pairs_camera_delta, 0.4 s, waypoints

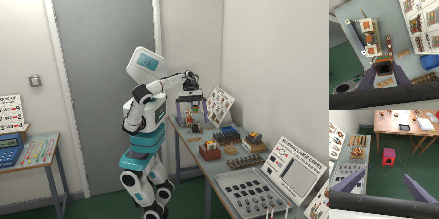R 153 63 1380, 10 95 -30, -99 8 -7, 128. L 265 -18 2253, 5 93 38, 100 -4 -4, 49. Base. Camera 1060, -5 -92 -38

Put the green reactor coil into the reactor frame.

R: position x=+0 y=+0 z=+0 | L: position x=-40 y=-49 z=+63 rotation rx=+0.3 ry=-0.1 rz=+0.0 grip=-10 | base forward=+0 left=+0 turn_left=+0.0
